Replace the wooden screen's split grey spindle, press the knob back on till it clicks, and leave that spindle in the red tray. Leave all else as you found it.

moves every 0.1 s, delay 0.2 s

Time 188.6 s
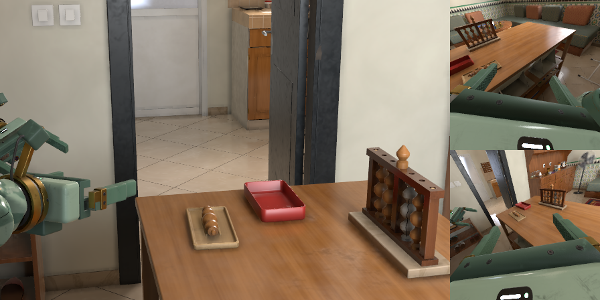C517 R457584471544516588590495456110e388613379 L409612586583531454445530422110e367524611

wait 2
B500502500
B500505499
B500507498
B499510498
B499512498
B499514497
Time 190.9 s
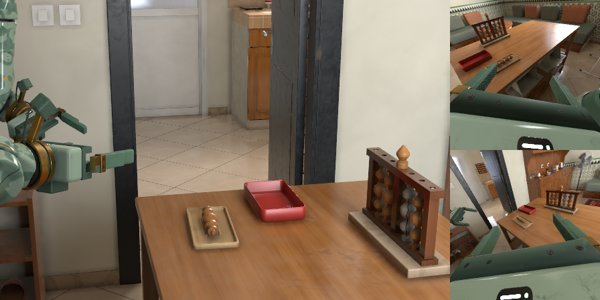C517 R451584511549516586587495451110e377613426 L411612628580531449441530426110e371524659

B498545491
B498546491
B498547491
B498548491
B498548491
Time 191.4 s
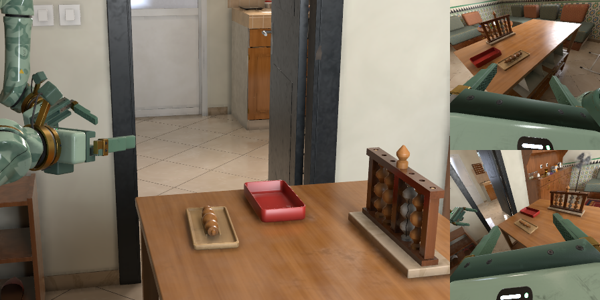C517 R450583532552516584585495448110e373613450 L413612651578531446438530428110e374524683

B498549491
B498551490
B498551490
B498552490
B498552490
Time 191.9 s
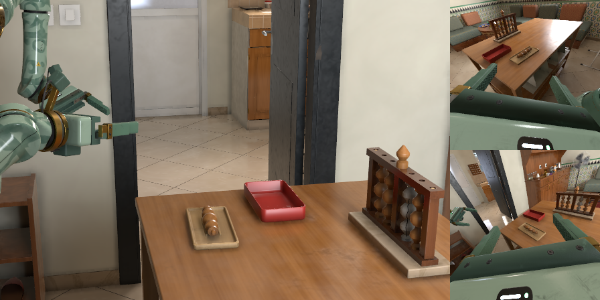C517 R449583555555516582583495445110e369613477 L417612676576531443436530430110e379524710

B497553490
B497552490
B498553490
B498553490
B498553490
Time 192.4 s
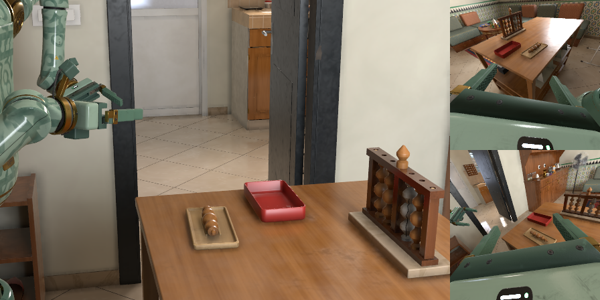C517 R448583581558516580581495442110e365613505 L421612702574531440433530432110e384524738

B498553490
B498553490
B498552490
B498552490
B498551490
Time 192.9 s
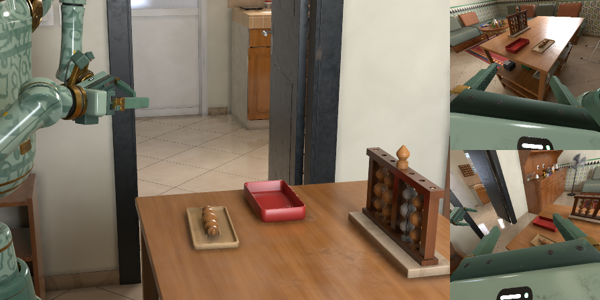C517 R449583606561516577579495439110e363613534 L427612729572531437430530435110e391524765

B498550490
B498549491
B498549491
B498548491
B498547491
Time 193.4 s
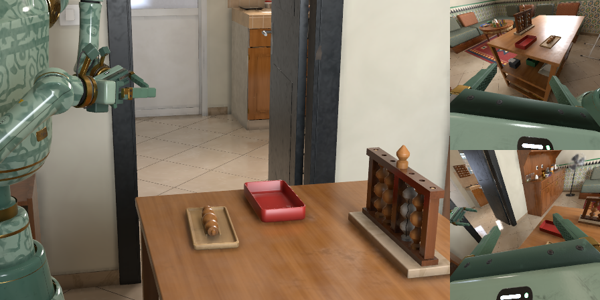C517 R451584630564516575576495436110e362613561 L433612754569531435428530438110e399524792

B498545491
B498544492
B498543492
B498541492
B498540492
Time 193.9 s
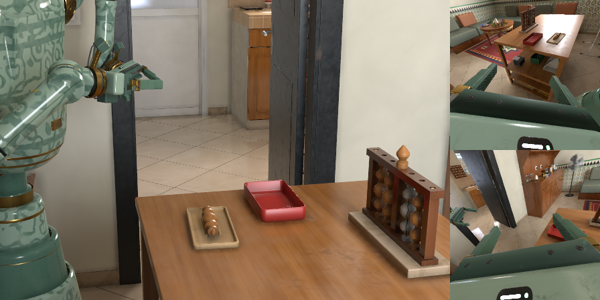C517 R453584652567516573574495433110e362613586 L439612776567531433426530440110e406524815

B498539493
B499536493
B499534493
B498533494
B498532494
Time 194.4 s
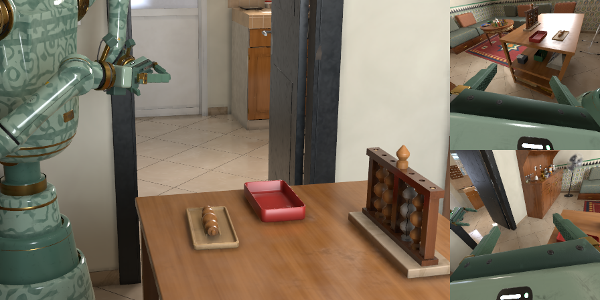C517 R456583671569516571572495431110e363613606 L445612795565531431424530442110e413524834

B499529494
B499527495
B499525495
B499523496
B499521496
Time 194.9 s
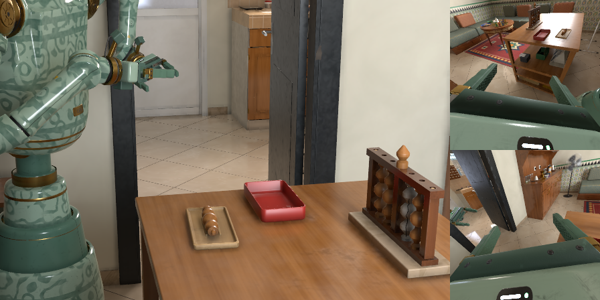C517 R458584685570516569571495429110e363613622 L450612809564531429423530444110e419524848

B499518496
B499516497
B500514498
B500511498
B499509498
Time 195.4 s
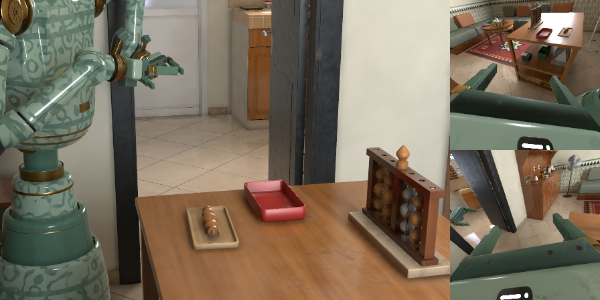C517 R459584694571516568570495429110e364613631 L453612818563531428422530445110e423524857

B499507498
B500505499
hold
hold
hold
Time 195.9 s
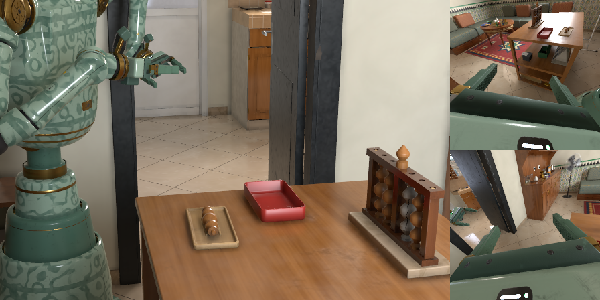C517 R460583697572516568569495428110e364613635 L455612821562531428422530445110e424524860

hold
hold
hold
hold
hold
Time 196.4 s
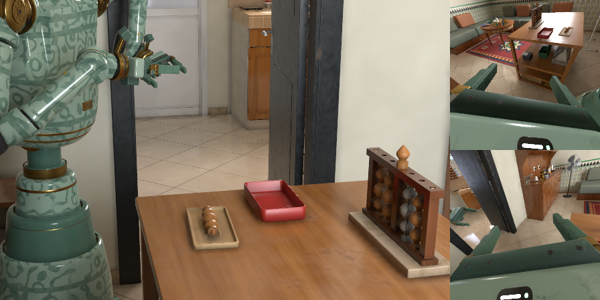C517 R460584697572516568569495428110e364613635 L455612821562531428422530445110e424524860

B501500500
B503502500
B505503500
B508504500
B511505501
